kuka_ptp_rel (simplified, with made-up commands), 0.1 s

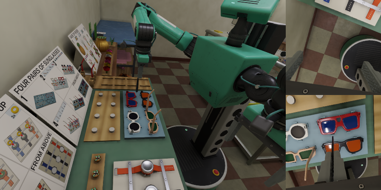R joints 116 30 -101 112 -69 85 -91, 484 -78 175, 0 -2 -100, -18 -98 2, 3. L joints 19 115 -4 125 118 -90 30, 367 447 223, 0 0 -100, 0 -100 0, 110. Torso joints 476. Base. Camera 710 564 524, -31 -77 -57, -95 30 11

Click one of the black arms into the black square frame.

R: PTP_REL {A1 -0.22, A2 -2.11, A3 0.15, A4 0.33, A5 -0.09, A6 -0.93, A7 2.27}
R: GRIP(0.0)
L: PTP_REL {A1 -0.05, A2 0.04, A3 0.10, A4 -0.02, A5 0.05, A6 -0.02, A7 0.01}
